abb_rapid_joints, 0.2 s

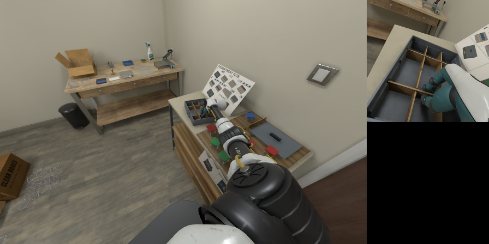R joints 34 44 46 47 -47 5, 528 -638 35, 19 18 -96, 83 -56 6, 0, tips 15 38 124, 24 51 126, 6 54 125, -10 43 56, -22 42 50. Torso joints 395. Base. Head -40 43. Camera 61 -59 661, 55 -46 -69, -64 -77 1
MoveAbsJ [33.8,43.7,45.8,47.0,-46.6,5.0], vmax, fine, tool0;
g_MoveTo 0.1;
Set_thumb [14.7,37.5,124.2];
Set_index [23.9,51.0,125.9];
Set_middle [6.3,54.3,125.4];
Set_ring [-10.0,43.0,56.0];
Set_little [-22.0,42.0,50.4];
Set_torso [394.6];
Set_base [0.0,0.0,0.0];
Set_head [-39.5,43.2];

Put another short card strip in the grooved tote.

MoveAbsJ [33.8,43.6,45.7,46.9,-46.6,5.0], vmax, fine, tool0;
g_MoveTo 9.7;
Set_thumb [14.7,32.4,124.2];
Set_index [24.4,59.5,126.4];
Set_middle [6.3,59.8,125.1];
Set_ring [-10.0,42.6,57.0];
Set_little [-21.4,41.1,50.8];
Set_base [0.1,0.0,0.0];
